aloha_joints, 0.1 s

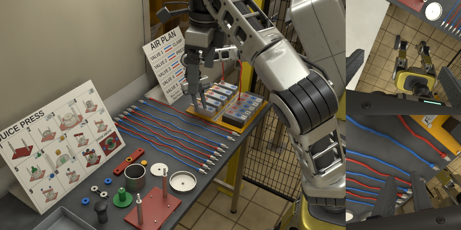R joints 89 42 -103 58 -67 95 -111, 490 -309 114, -34 20 -92, -78 -60 16, 22. L joints 162 23 -127 68 149 -115 36, 361 181 564, 0 0 -100, 0 -100 0, 110. Torso joints 469. Base. Camera 183 828 952, 28 -75 -60, -93 -36 0
[2.823, 0.397, -2.223, 1.186, 2.594, -2.006, 0.631, 1.00, 1.549, 0.731, -1.793, 1.010, -1.170, 1.653, -1.943, 0.20, 0.469, 0.000, 0.000, 0.000]

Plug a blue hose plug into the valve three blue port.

[2.823, 0.397, -2.223, 1.185, 2.594, -2.008, 0.631, 1.00, 1.470, 0.658, -1.762, 0.934, -1.089, 1.789, -2.186, 0.20, 0.468, 0.000, 0.000, 0.000]
